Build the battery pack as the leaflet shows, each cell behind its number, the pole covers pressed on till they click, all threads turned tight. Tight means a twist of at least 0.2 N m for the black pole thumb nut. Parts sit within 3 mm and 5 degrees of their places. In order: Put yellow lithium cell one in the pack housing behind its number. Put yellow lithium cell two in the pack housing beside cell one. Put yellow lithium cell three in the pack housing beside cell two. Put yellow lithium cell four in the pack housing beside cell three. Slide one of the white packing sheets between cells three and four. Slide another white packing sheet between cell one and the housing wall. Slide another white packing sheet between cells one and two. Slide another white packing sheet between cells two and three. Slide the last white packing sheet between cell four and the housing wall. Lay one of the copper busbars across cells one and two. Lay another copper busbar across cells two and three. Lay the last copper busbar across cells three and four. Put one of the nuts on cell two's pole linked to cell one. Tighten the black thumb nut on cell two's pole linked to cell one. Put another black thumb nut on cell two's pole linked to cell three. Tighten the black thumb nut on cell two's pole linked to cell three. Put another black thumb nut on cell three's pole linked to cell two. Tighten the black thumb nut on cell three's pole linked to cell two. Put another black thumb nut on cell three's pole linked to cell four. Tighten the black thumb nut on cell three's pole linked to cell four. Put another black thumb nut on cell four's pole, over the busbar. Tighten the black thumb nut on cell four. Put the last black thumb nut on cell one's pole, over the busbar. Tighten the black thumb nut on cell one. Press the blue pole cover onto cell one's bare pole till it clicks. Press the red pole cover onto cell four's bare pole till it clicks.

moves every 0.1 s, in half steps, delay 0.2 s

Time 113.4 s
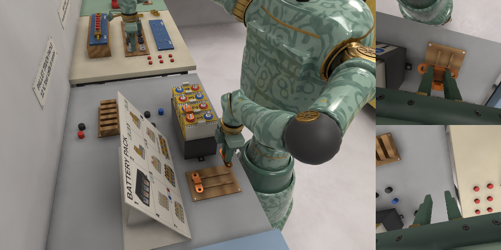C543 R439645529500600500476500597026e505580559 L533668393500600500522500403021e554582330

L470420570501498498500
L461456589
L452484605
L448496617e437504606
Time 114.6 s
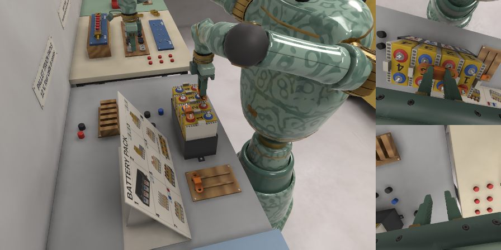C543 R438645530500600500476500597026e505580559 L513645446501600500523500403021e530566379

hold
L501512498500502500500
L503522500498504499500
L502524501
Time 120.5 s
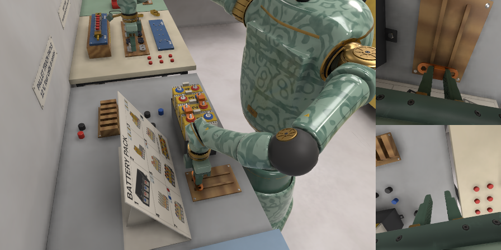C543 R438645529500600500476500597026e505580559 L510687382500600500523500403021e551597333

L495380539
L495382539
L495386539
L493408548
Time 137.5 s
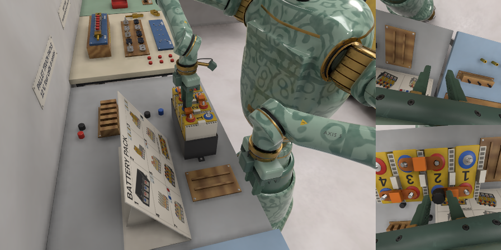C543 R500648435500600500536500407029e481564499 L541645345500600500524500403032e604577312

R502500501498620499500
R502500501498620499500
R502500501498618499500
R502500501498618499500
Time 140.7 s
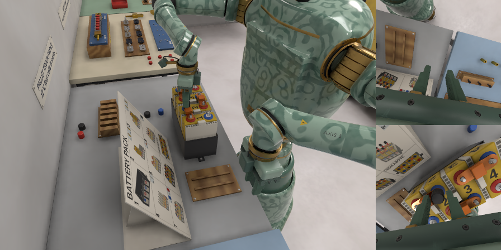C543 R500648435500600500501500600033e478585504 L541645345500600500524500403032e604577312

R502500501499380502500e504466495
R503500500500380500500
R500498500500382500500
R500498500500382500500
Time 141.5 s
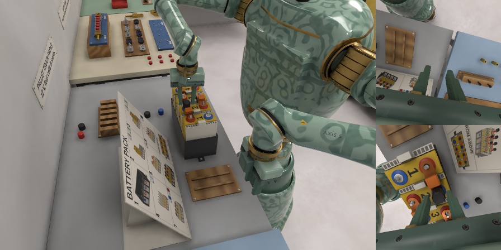C543 R500648435500600500402500479033e479572501 L541645345500600500524500403032e604577312

R500500500500380500500
R500498500500382500500
R502498501502382501500
R502498501500382503500
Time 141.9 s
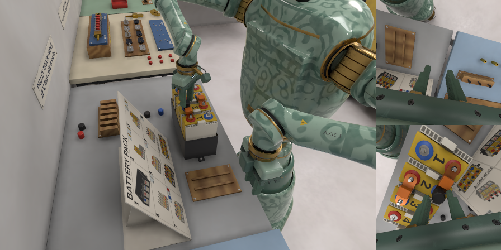C543 R500649435500600500456500410033e480568500 L541645345500600500524500403032e604577312

R500500500500380500500
R500500500502380501500
R500498500502390501500
R502498501500432500500
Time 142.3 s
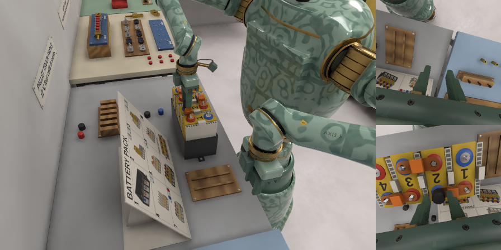C543 R500649435500600500532500405033e481564499 L541645345500600500524500403032e604577312

R500498500500476500500
hold
hold
R502500501500550500467
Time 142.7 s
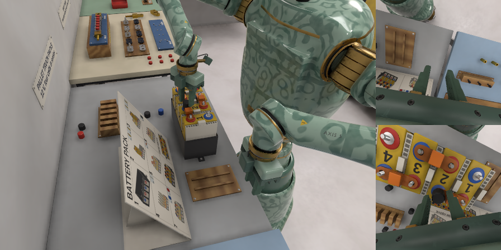C543 R500648435500600500576500435033e482562498 L541645345500600500524500403032e604577312

R502500501498600499500
R502500501498618499500
R502500501498620499500e498510503
R501500498498620499500
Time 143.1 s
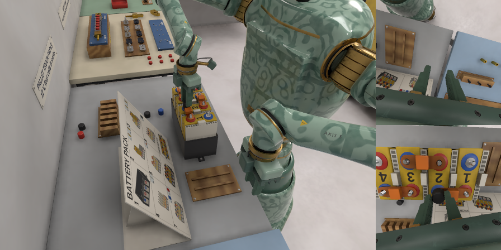C543 R500648435500600500547500412025e481564499 L541645345500600500524500403032e604577312

R501500498498618499500
R502500501497618500500
R502500501497620500500
R502500501497620500500
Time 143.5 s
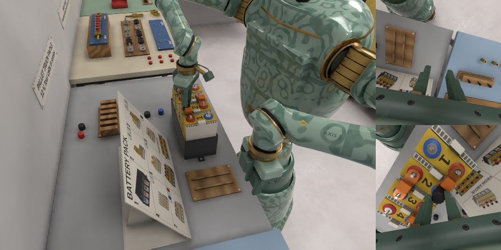C543 R500648435500600501451501413025e480566499 L541645345500600500524500403032e605577312

R502500501497618500500
R502500501497618500500
R502500501498618499500
R502500501500618500500
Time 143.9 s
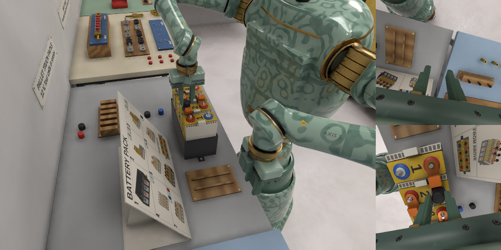C543 R500648435500600500404500474025e479571501 L541645345500600500524500403032e605577312

R502500501500620500500
R502500501498620499500
R502500501498618499500
R502500501498618499500
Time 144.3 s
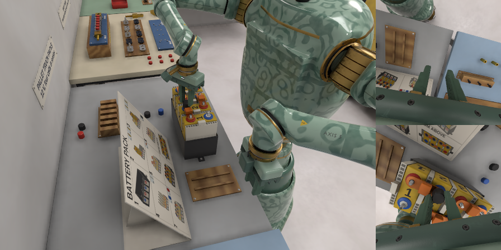C543 R500648435500600500427500568025e478577502 L541645345500600500524500403032e605577312

R502500501498620499500
R502500501498620499500
R502500501498618499500
R502500501497618500500
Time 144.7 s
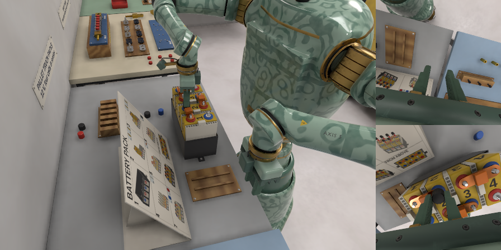C543 R500648435500600500496500600025e478583503 L541645345500600500524500403032e605577312

R503500500497618500500
R503500500497618500500
R502500501498610499500
R502500501500570500500
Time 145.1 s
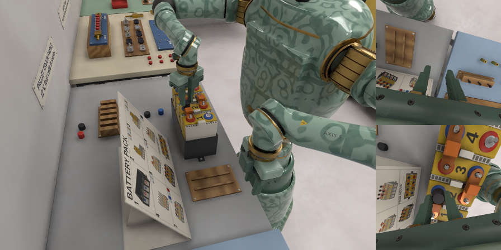C543 R500648435500600500582500557025e478590504 L541645345500600500524500403032e605577312

hold
R502500501500504500500
hold
hold
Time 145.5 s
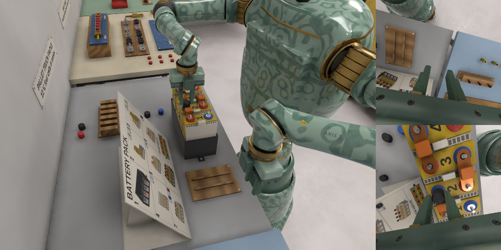C543 R500648435500600500598500518025e478594504 L541645345500600500524500403032e605577312

R502500501500450500510
R502500501500400500508
R502498501500382500500e498460499
R500498500500380500500
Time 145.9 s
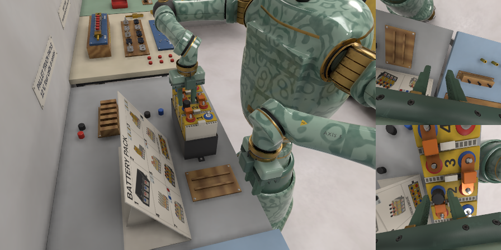C543 R500649435500600500595500532035e478593504 L541645345500600500524500403032e605577312

R500498500499382502500
R500498500499382502500
R500498500502380501500
R501498498502382501500
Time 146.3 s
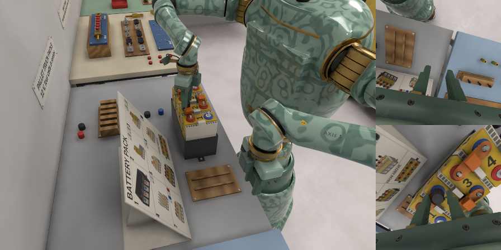C543 R500649435500600500534500594033e478585504 L541645345500600500524500403032e604577312

R501498498500382500500
R502498501500382500500
R500500503500382500500
R500500500500380500500
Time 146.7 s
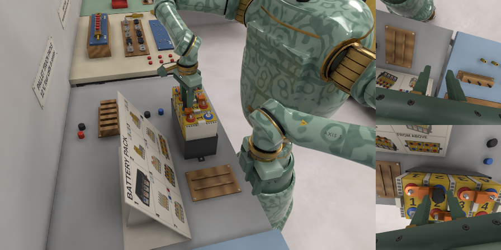C543 R500648435500600500448500585033e478579503 L541645345500600500524500403032e604577312

R500498500502382501500
R500498500500382503500
R503498500500382500500
R502498501500380500500
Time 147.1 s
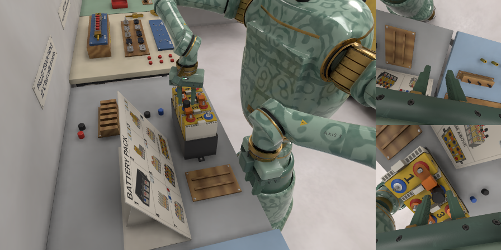C543 R500648435500600500400500502033e479574502 L541645345500600500524500403032e604577312

R500500500500382500500e505474491
R500500500502382501500
R500498500502380501500
R502498501500380500500
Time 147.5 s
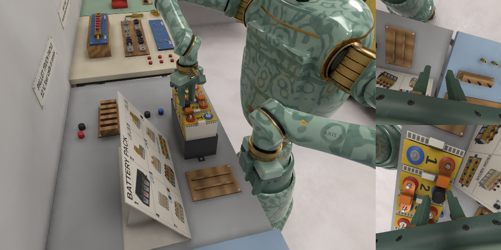C543 R500649435500600500436500423033e480569501 L541645345500600500524500403032e605577312

R500498500500382500500
R502500501502390501500
R500498500502432501500
R502500501500476500500
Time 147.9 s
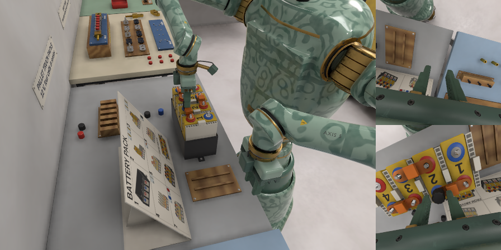C543 R500648435500600500520500402033e481565499 L541645345500600500524500403032e604577312

hold
hold
R500498500500550500467
R500498500500600500500
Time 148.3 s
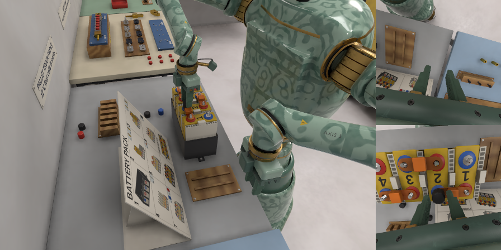C543 R500649435500600500540500408033e481564499 L541645345500600500524500403032e604577312

R500500500498618499500
R500500500498618499500
R500500500498620499500
R502500501498620499500
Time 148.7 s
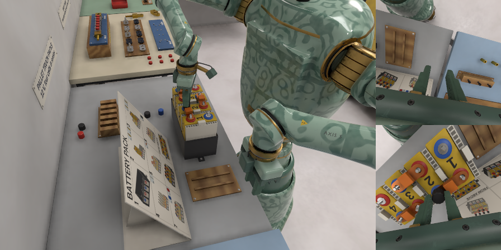C543 R500648435500600500471500404025e480566499 L541645345500600500524500403032e604577312

R500500503498618499500
R502500501498618499500
R502500501500618500500e496516505
R502500501500620500500
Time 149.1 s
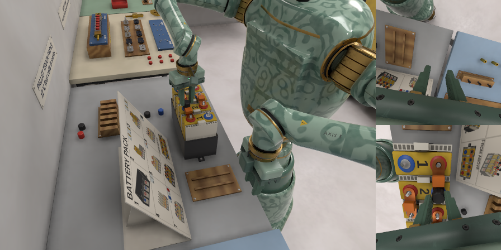C543 R500648435500600500407500463025e479571501 L541645345500600500524500403032e605577312

R502500501500620500500
R503500502498618499500
R503500502498618499500
R503500502498620499500
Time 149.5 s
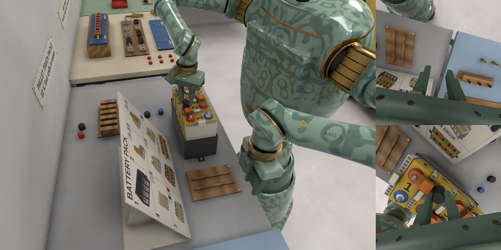C543 R500649435500600500413500550025e479575502 L541645345500600500524500403032e604577312

R503500502498620499500
R503500502500618497500
R502500501500620497500
R500500500500622500500
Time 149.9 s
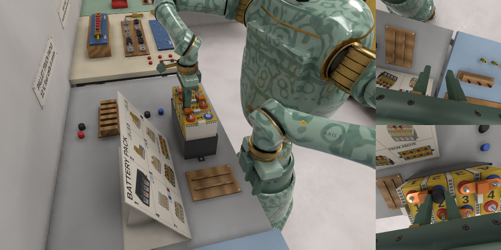C543 R500649435499600499483500599026e478581503 L541645345500600500524500403032e604577312

R500500503500622500500e500524500
R502500501498618499500
R502500501500594500500
R500500503500564500500
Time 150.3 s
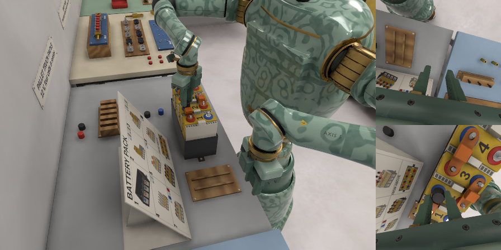C543 R500648435500600500566500575026e478587504 L541645345500600500524500403032e605577312

R502500501500534500500
hold
hold
hold
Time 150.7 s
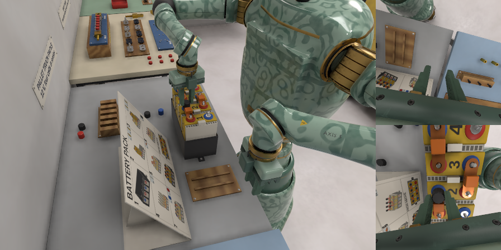C543 R500648435500600500590500544025e478591504 L541645345500600500524500403032e605577312

R503500502500502500511
hold
hold
hold
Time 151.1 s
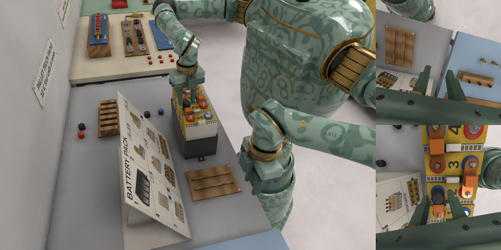C543 R500649435500600500590500543036e478591504 L541645345500600500524500403032e604577312

R497488500500496500500
R495468503500492500500
R484460513500478500500
R470472528500456500500
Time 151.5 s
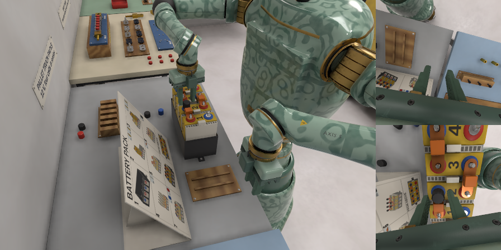C543 R500647435500600500590500544036e478590504 L541645345500600500524500403032e604577312

R452488541500432500500
R439500551500414500500
R431512558500406500500
R430526557502404501500
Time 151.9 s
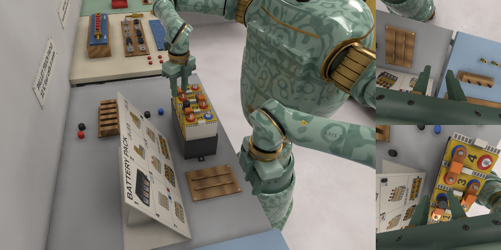C543 R492642442500600500566500575036e479584512 L541645345500600500524500403032e605577312

R433548556500406503500
R435572553500410503500
R439588551502414501500
R443594547502418501500
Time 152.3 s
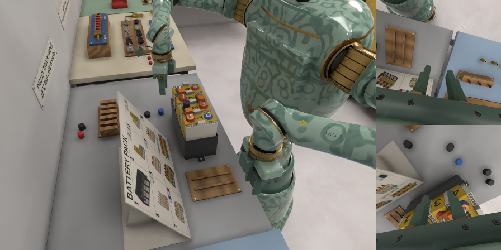C543 R477650454500600500501500600036e482583525 L541645345500600500524500403032e605577312

R444596545500422503500
R446594546500422503500e503526505
R452582541500432500500
R464562530500448500500
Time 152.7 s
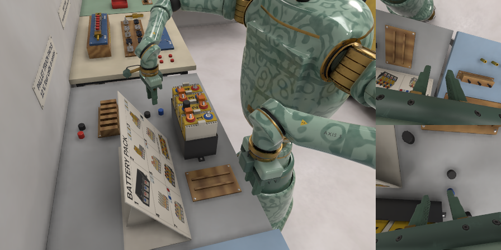C543 R464671464500600500443500582036e483589529 L541645345500600500524500403032e605577312

R479538517500468503500
R492514507
hold
R501500498500500500500
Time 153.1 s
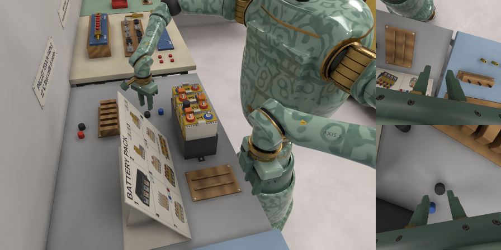C543 R457683470500600500419500559036e484594529 L541645345500600500524500403032e604577312

hold
hold
hold
hold
hold
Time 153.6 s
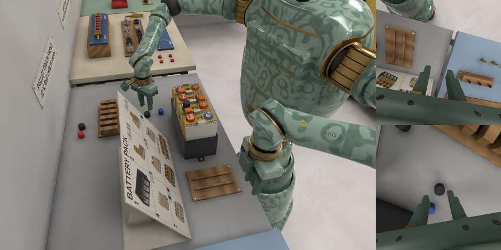C543 R457683470500600500419500559036e484594529 L541645345500600500524500403032e604577312

R501498498
hold
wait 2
R501520506
R501540508
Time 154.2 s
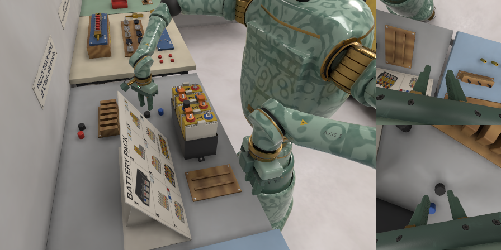C543 R457683470500600500419500559036e483594528 L541645345500600500524500403032e604577312

R501546506
R500540503
R500524500
R500506500
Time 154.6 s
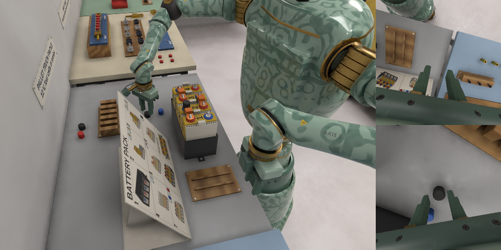C543 R457690471500600500419500559036e483597527 L541645345500600500524500403032e604577312

hold
hold
R500500500500500500464
hold
hold
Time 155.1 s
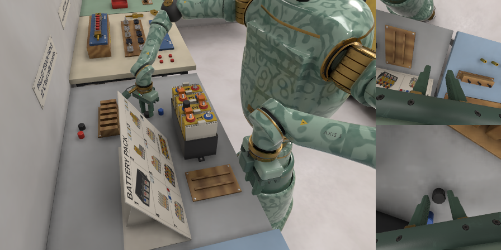C543 R457693471500600500419500559036e484599527 L541645345500600500524500403032e604577312

hold
R502494501500498500500
R507470498500492500500
R512440494500482500500
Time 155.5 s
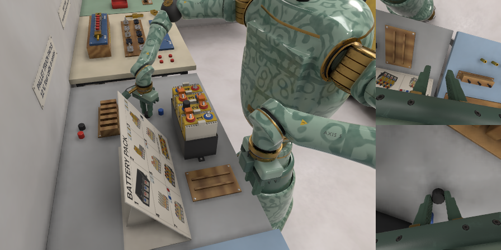C543 R457693471500600500419500559026e483599527 L541645345500600500524500403032e604577312

R523408487500460500500
R536388480500440500500
R544380476501428498500
R548380474501420498500e505428507
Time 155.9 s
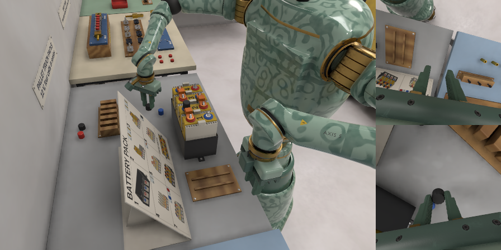C543 R461677469499600500408500540026e484592530 L541645345500600500524500403032e604577312

R554386471501412498500e504428495
R558394469501404498500
R560412469501400498500
R562434467501396498500
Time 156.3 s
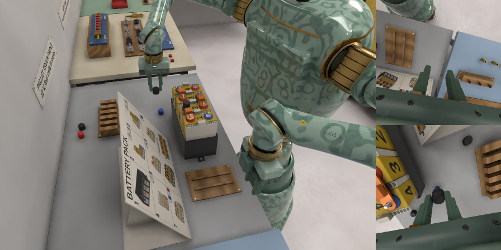C543 R471652463500600500402499479026e485577531 L541645345500600500524500403032e604577312

R562462467503396500500
R560484466500396500500
R560496466500396500500
R560498466500396500500
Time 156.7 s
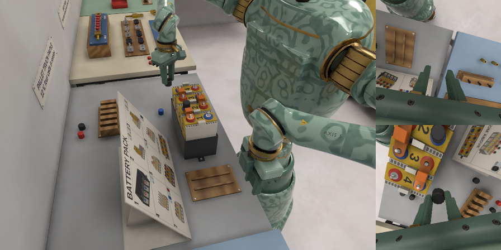C543 R483641457500600500437500422026e485568527 L541645345500600500524500403032e605577312

R562500467500396500500e494474452
R562500467500396500500e495476448
R560500469501396498500
R559500467500396500500
